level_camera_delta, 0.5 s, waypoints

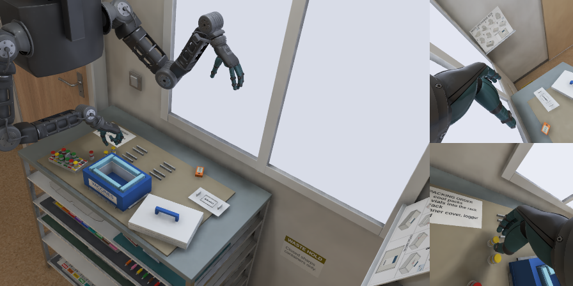R -361 1184 1496, -1 100 1, 90 1 44, 27, tips 15 26 124, 24 68 125, 7 68 125, -10 40 66. L 115 745 1381, 0 100 0, -77 0 63, 96, tips 15 12 123, 21 -106 124, 4 -106 125, -13 -107 122. Base. Camera 1270, 6 60 79, 99 -11 0

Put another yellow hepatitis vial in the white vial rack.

R506501501500504499501t500500499r500500500 L500500500 B500500500
